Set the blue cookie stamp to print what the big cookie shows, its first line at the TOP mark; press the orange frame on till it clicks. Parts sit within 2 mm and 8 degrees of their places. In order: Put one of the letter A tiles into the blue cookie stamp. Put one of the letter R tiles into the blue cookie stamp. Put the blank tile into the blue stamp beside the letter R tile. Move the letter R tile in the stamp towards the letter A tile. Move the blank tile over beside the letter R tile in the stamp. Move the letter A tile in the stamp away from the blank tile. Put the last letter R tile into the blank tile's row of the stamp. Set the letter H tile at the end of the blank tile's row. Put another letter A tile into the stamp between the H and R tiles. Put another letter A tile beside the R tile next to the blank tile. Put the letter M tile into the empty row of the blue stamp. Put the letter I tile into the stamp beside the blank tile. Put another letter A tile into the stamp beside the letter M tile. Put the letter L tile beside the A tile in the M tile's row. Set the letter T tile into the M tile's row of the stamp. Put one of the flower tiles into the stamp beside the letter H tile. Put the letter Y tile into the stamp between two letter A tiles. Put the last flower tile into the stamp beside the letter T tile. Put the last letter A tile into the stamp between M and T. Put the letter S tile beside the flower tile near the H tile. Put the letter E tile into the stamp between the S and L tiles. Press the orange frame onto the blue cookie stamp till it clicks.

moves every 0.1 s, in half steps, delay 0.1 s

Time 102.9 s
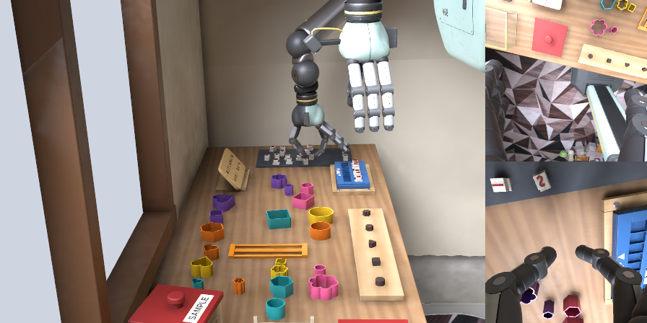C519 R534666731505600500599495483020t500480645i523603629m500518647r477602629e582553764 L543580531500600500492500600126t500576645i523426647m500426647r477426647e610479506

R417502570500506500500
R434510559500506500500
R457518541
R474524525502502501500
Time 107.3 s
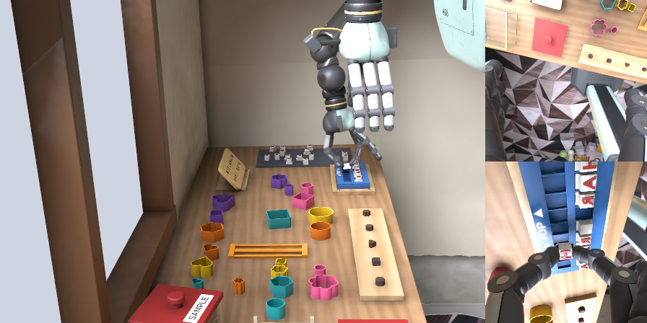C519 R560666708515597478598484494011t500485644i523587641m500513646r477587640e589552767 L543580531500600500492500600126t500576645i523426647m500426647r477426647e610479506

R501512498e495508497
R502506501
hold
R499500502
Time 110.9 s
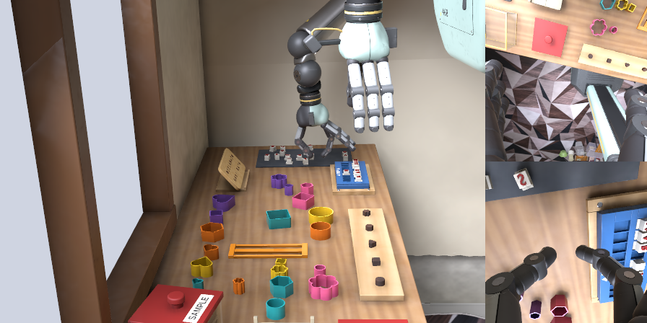C519 R541666727509600498599490487021t500480644i523602629m500518646r477602629e584552765 L543580531500600500492500600126t500576645i523426647m500426647r477426647e610479506

R438504574504506504500
R451510558503506504500e471504486
R466520541
R479524523
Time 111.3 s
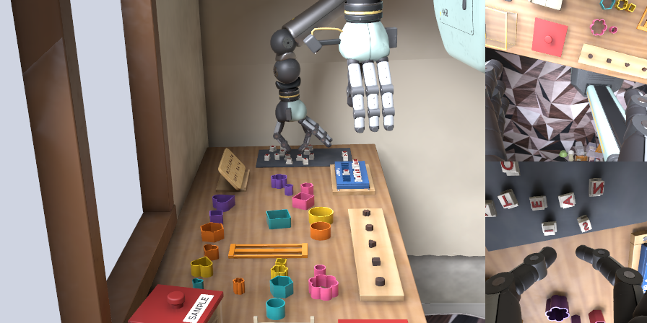C519 R525667746506600499598494482021t500480644i523602629m500518646r477602629e579553763 L543579531500600500492500600126t500576645i523426647m500426647r477426647e610479506

R495518511502502501500
hold
R503498499
hold
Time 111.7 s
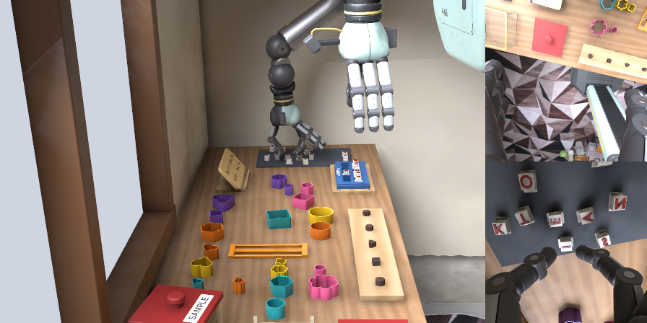C519 R522671750506600499598494480021t500480644i523602629m500518646r477602629e577554761 L543580531500600500492500600126t500576645i523426647m500426647r477426647e610479506

hold
hold
R502512496
R503522495
R504522497
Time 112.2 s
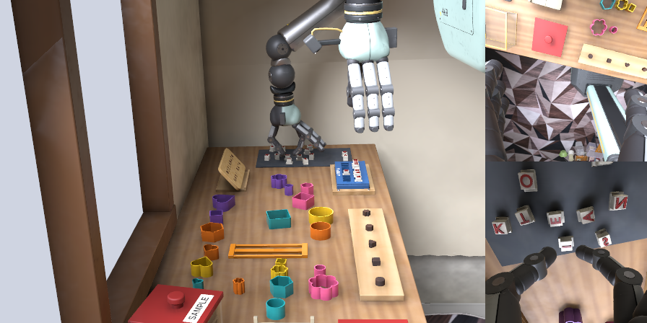C519 R522672749506600499598494480021t500480644i523602629m500518646r477602629e576555761 L543580531500600500492500600126t500576645i523426647m500426647r477426647e610479506

R503514499m500499500
R503506499t500504500m500495500
R501502498
Rm500495500
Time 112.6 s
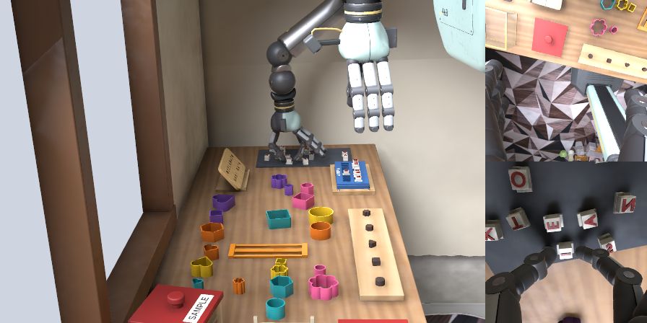C519 R522676749506600499598494480019t500481644i523602629m500517646r477602629e575557760 L543580531500600500492500600126t500576645i523426647m500426647r477426647e610479506

Rt500499500m500499500
Rt500503499i500498502m500495498r500498502
Ri500495504m500494498r500495504
R502492501t500504499i500494505m500494498r500494505
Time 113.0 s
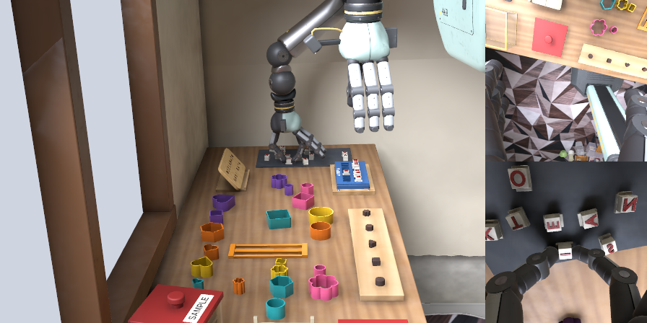C519 R522676749506600499598494480013t500483644i523602629m500513646r477602629e575557760 L543580531500600500492500600126t500576645i523426647m500426647r477426647e610479506

R503486499i500494505r500494505
R501476498i500494505r500494505
R504466496i500493505r500493505
R524454483497498501500i500494504r500494504
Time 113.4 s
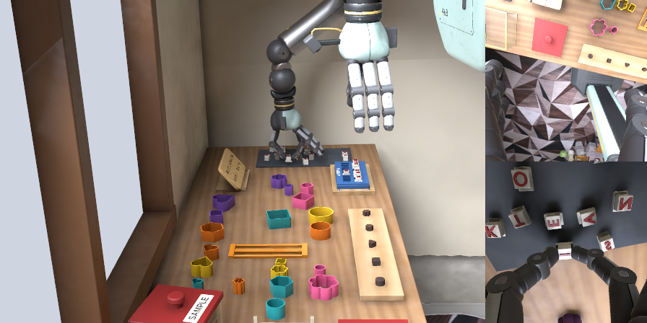C519 R522674749505600499598495480011t500484644i523596634m500512646r477596634e576556760 L543580531500600500492500600126t500576645i523426647m500426647r477426647e610479506

R547450470496496504500
R572462451495496506500i500496502r500496502
R591480436492494507500
R599492429489492508500
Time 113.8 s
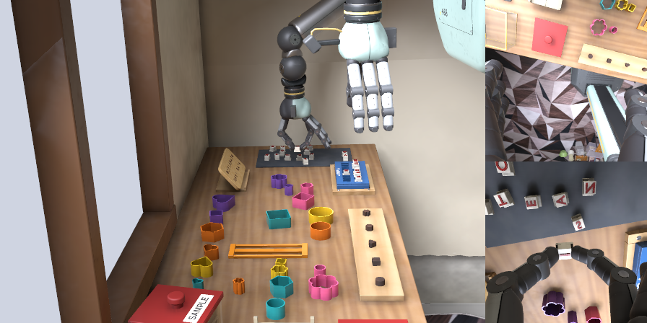C519 R531665742503600497598497483011t500484644i523589639m500512646r477589639e587550766 L543580531500600500492500600126t500576645i523426647m500426647r477426647e610479506

R599498429489492508500
R599500429490492506500
R595500432488492505500
R584502440490494506500
